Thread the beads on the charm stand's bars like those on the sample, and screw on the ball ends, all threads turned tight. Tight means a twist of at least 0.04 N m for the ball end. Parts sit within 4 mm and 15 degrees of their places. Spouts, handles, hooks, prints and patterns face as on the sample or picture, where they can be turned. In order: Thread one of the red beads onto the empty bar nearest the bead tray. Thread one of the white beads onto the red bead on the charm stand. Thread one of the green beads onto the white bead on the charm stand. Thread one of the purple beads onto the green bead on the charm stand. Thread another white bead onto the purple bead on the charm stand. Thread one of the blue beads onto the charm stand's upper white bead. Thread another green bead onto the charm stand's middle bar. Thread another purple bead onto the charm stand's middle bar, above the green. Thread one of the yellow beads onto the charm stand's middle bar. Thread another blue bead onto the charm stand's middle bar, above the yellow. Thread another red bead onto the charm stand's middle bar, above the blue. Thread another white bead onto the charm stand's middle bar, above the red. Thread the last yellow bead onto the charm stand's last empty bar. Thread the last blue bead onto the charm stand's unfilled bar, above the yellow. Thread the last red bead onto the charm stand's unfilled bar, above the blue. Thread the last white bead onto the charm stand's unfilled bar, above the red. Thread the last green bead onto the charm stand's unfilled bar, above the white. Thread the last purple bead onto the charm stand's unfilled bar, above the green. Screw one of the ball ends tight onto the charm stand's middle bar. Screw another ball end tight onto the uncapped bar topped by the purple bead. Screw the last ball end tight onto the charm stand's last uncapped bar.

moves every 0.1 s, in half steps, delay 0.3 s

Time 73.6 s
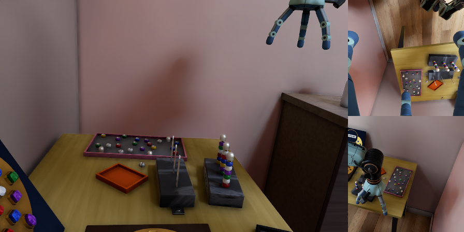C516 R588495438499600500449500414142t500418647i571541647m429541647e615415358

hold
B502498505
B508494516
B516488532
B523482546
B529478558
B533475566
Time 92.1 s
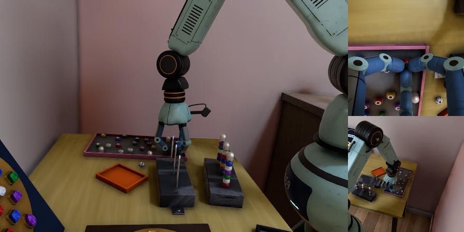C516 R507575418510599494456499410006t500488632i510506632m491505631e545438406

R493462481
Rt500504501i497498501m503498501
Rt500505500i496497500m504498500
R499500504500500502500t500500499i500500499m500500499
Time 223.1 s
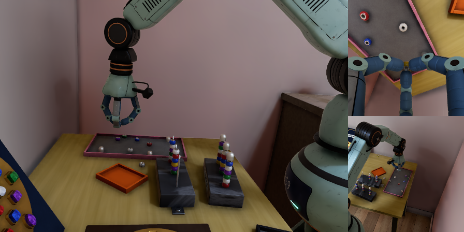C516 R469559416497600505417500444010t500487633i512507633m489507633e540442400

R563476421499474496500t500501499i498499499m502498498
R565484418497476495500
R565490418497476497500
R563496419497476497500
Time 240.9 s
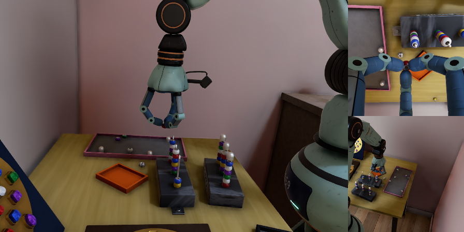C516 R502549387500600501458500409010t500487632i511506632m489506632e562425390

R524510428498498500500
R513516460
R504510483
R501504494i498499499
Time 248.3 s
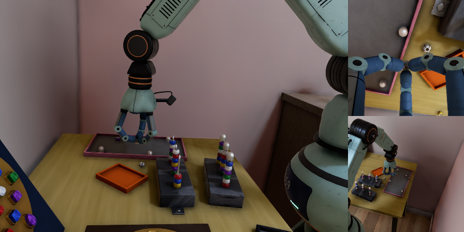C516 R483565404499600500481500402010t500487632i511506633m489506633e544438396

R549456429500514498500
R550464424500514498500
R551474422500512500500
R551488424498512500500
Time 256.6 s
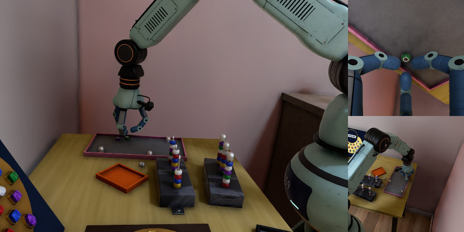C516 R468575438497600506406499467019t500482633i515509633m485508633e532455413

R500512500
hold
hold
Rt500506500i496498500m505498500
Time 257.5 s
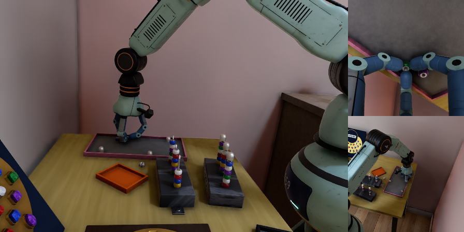C516 R468579438497600506406499467011t500487633i512507633m488507633e530458413

Rt500501498m502498497
hold
hold
R506482490500498500500
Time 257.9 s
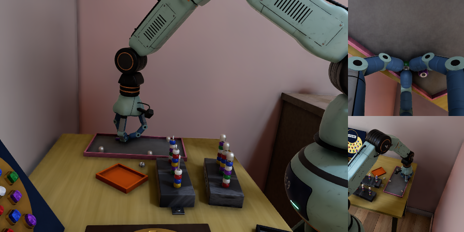C516 R468579438497600506406499467010t500487632i512507632m489506632e530458413

R513460478500492500500
R526446455500484500500
R537442431500476498500
R543442422499474496500
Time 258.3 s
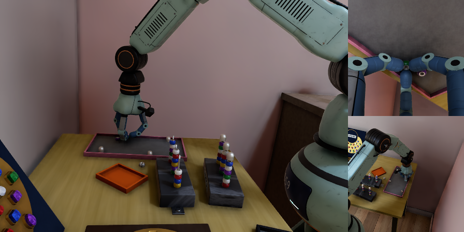C516 R470575436497600506407499465010t500487632i511507632m489506632e532454412

R544440419499472496500
R545444421497472497500
R546446419497472497500
R548454416497472497500
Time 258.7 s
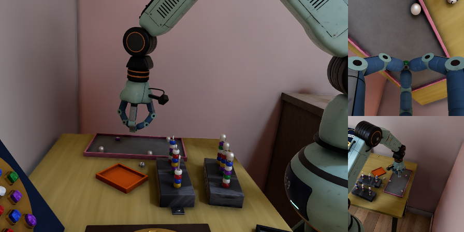C516 R479562420497600505415500447010t500487632i511507632m489506632e542441403

R549460412497470497500
R550470410497470497500
R552478407497472497500
R551486405497472497500i499498499m501500499
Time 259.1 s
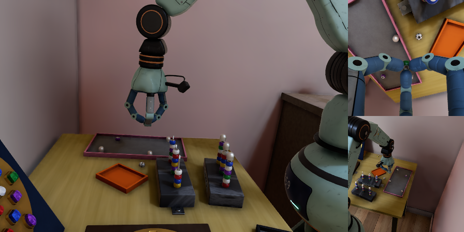C516 R489552401497600503428500430010t500487632i511507632m489506632e553430394

R551494405497472497500
R551500405497472497500
R549502412497474497500
R536508436498480499500
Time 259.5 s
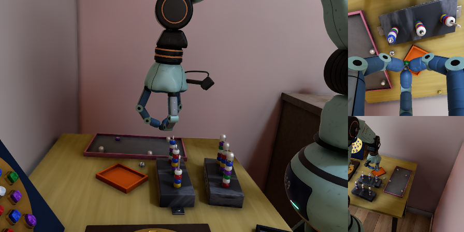C516 R500549381498600502445500416010t500488632i512506632m489507632e562425388

R522514462498488499500
R510512481
hold
hold
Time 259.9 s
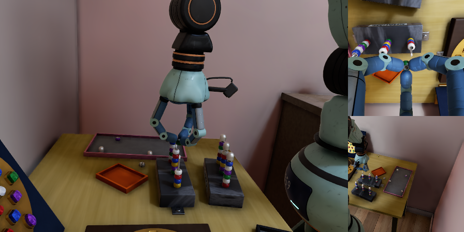C516 R509550366499600501458500409010t500488632i512506632m489507632e565424383

hold
R499510502
R499520502
R499522502
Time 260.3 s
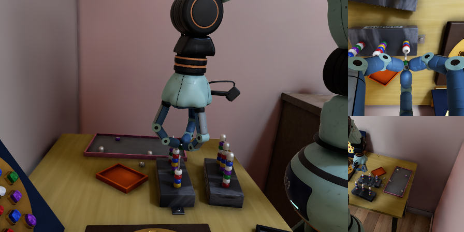C516 R509551366500600500459500409010t500488632i512506632m489507632e564424383

R500520500
R500526500
R500534500i498500500m501499500
R500532500
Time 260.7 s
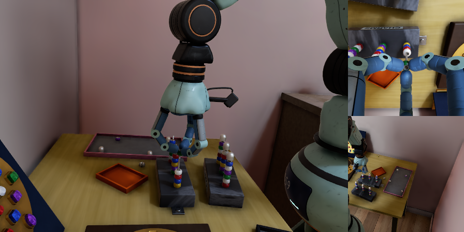C516 R509555366500600500459500409010t500488632i512506632m489507632e561426383

R502524500i499500500
R502514500t500501500m500500499
Rt500499500i501500499m499501499
Rt500496500i504501499m497502499
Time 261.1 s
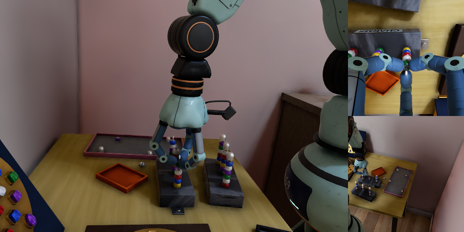C516 R509562366500600500459500409010t500488632i511506633m489507633e556429381

Ri504502500m497502500
Rt500496500
hold
hold
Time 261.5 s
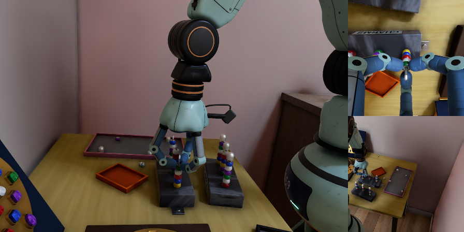C516 R509562366500600500459500409015t500485632i514507632m487508632e556429381

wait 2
R500476500
R499452502
R496444507
R488450517
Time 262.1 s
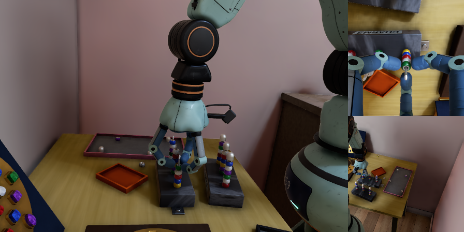C516 R509560366500600500459500409018t500483632i515508632m485509632e557428382

R469468542500504500500
R452488567500508500500
R444500582500510500500
R441502588500510500500
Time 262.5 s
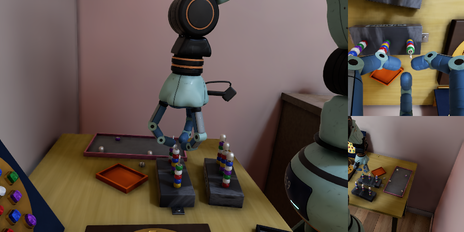C516 R505550371499600500458500409018t500483632i515508632m485509632e563425385

R440508591500510500500
R439512589502510500500
R439520589502510500500
R441526586502510501500
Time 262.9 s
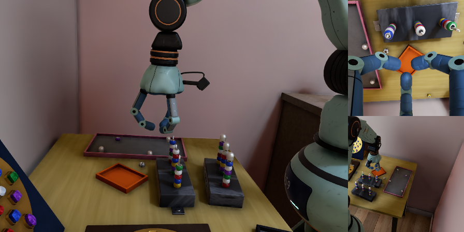C516 R493551389500600499451499413018t500483632i515508632m485509632e556429391

R443534586500512502500
R444540582500512502500
R443548580502510501500
R445550579502510501500
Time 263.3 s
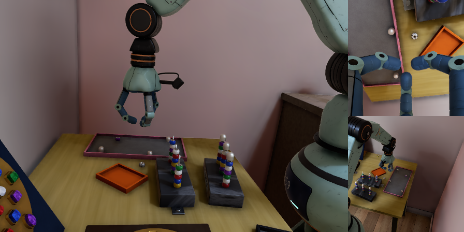C516 R480556409500600499444499417018t500483632i515508632m485509632e545438399

R447552579500510502500
R451550571500510502500
R462544556
R475532535502504501500
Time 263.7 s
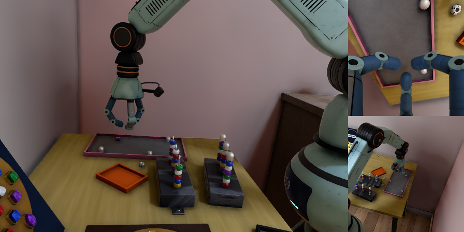C516 R468567426500600499438500422018t500483632i515508632m485509632e533451408

R489516515
R497506503
hold
hold
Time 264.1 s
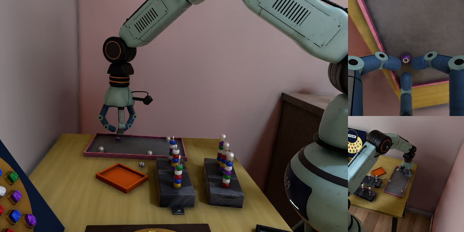C516 R462574435500600500435500424018t500483632i515508632m485509632e528460413

R500512498
R500524498
R500526498
R500520498
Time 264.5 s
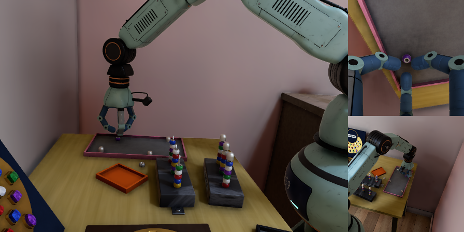C516 R462575435500600500435500424018t500483632i515508632m485509632e528461413

R500512500
hold
hold
Rt500505500i496498500m504497500
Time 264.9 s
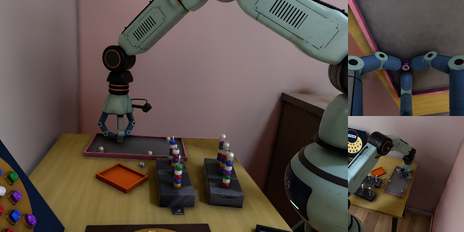C516 R462579435500600500435500424018t500483632i515508632m485509632e527464413

hold
hold
Rt500504500i496498500m504498500
Rt500499500i496498500m499500500
Rt500500499i499500499m502499499
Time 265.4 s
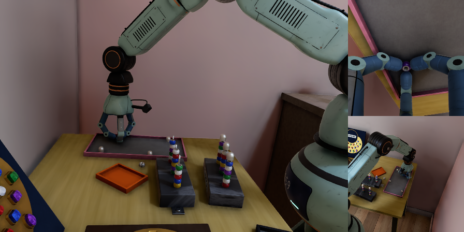C516 R462579435500600500435500424011t500487632i512507632m488507632e527463414

Ri499499498m502499498
hold
Rt500501500i499500499
hold
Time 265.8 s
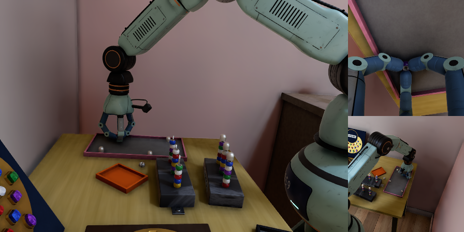C516 R462579435500600500435500424010t500487632i511506632m488506633e527463414

hold
R506480490
R513460478500498500500
R530446456500494500500m501499499
R544442436500492498500
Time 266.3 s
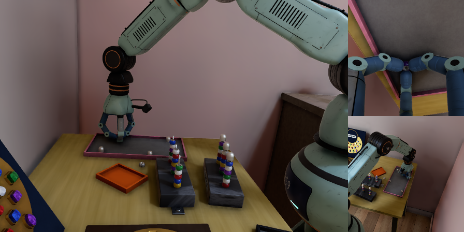C516 R462579435500600500435500424010t500487632i511506632m489507632e527462413

R550440426500490498500
R553440423500490498500t500501499
R553442423500490500500m501499500
R553446421500490498500
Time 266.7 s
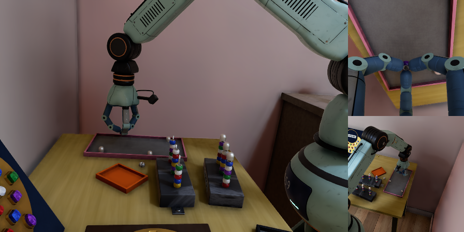C516 R469567424500600500438500421010t500487632i511506632m489506632e535448406

R556454418498490499500
R558460416498490499500
R557470414500488498500m501499499
R559478412500488498500
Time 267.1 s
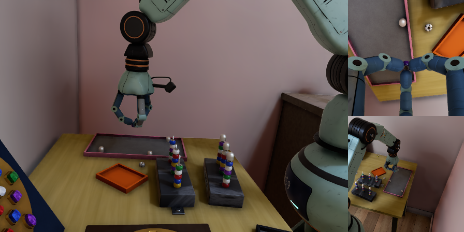C516 R481555407499600500445500417010t500487632i511507632m489506633e548435397

R561488411500490498500
R561494411500490498500
R559498412498490499500
R558502416498492499500
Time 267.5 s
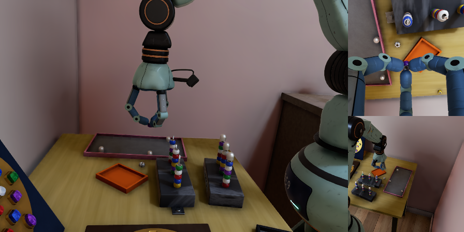C516 R494549388499600500452500412010t500487632i511507632m489506633e559427389

R543510438498494499500
R526516463500496500500
R512512483
hold
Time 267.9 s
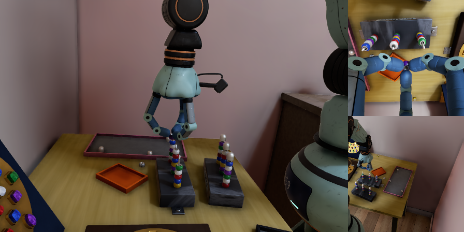C516 R506549369500600500458500409010t500487632i511507632m489506633e564424384

R500500500498500499500
hold
hold
R498508500
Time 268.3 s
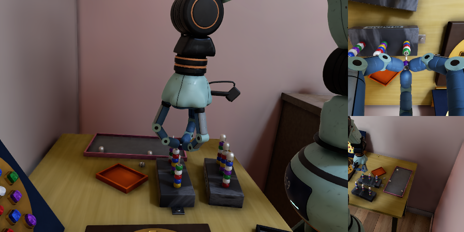C516 R509551366500600500459500409010t500487632i511507632m489506633e564424383

R498516500
R498520500
R500518500
R500520500
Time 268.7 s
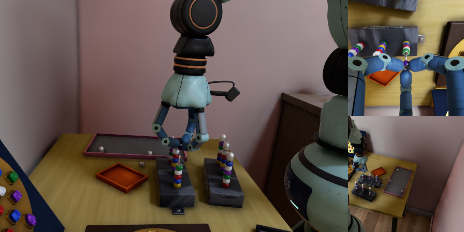C516 R509552366500600500459500409010t500487632i511507632m489506633e563425383

R500522500
R500520500i499499500
R500518500
R500512500i500499500m501500500
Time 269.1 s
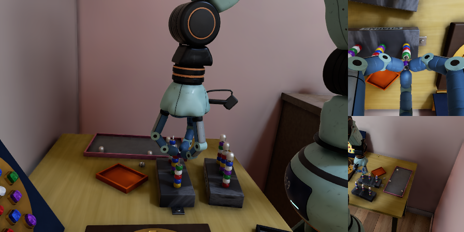C516 R509557366500600500459500409010t500487632i511507632m489506633e559427382

Rt500499500i501501500m499501500
Rt500496500i503502499m497502500
Rm496502500
Ri503502500
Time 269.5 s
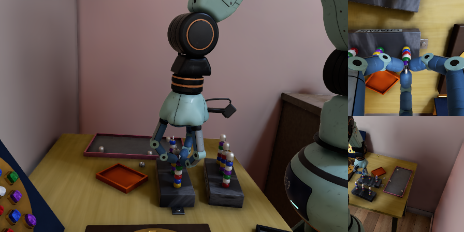C516 R508560366500600500459500409010t500487632i512506633m489506633e558428382

Rt500498500
hold
hold
Rt500500501
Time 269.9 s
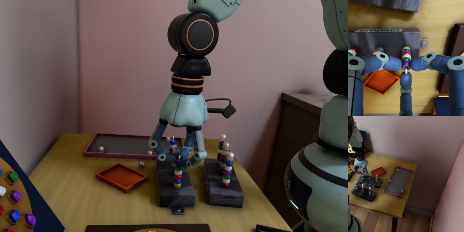C516 R508560366500600500459500409018t500483632i515508632m485508633e558428382

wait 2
R500478500
R498458500500498500500
R490454509500496500500
R477462522500494500500
R452480540500488500500
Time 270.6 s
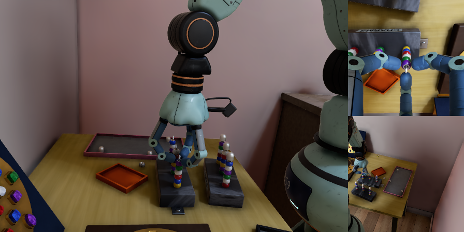C516 R508556366500600500459500409018t500483633i515509632m485509633e561426383

R434498557500480500500
R423508566502478500500
R422514568502476500500
R424522568500476500500
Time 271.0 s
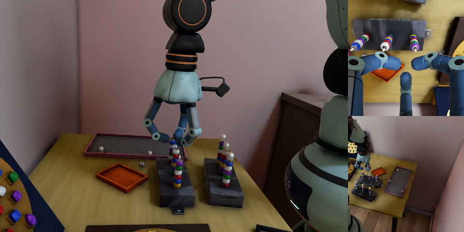C516 R501550372500600499466499406018t500483633i515509632m485509633e559427386

R424528568500476502500
R425534565500478502500
R427542563500478502500
R429546563500476502500
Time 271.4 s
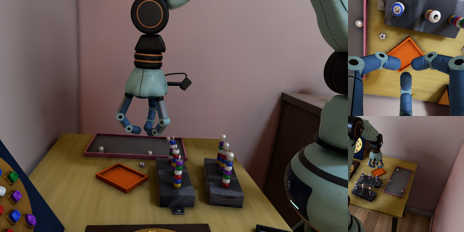C516 R484554387501600499484500401018t500483633i515509632m485509633e547435391

R429550563502476501500
R430550560502478501500
R435550555500480502500
R450542541500484502500
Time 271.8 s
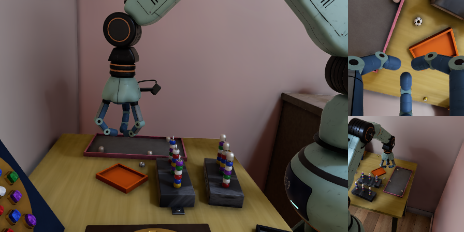C516 R468563402501600499501499400018t500483633i515509632m485509633e534448397

R469532526500490502500
R486518512
hold
hold
